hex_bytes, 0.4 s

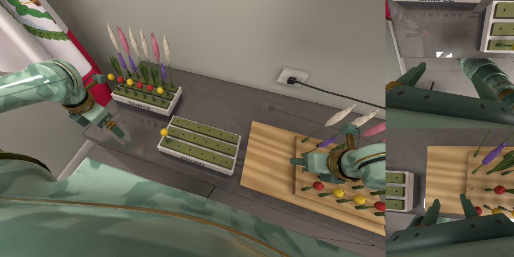R 345 464 150, 2 94 35, 100 0 -6, 49. L -284 439 265, 4 100 6, 85 0 -53, 110. Base. Camera 641, 0 86 50, 100 0 0

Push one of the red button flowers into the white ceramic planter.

5DEB3F94E707801A9E8EA800800800800800800000800800800
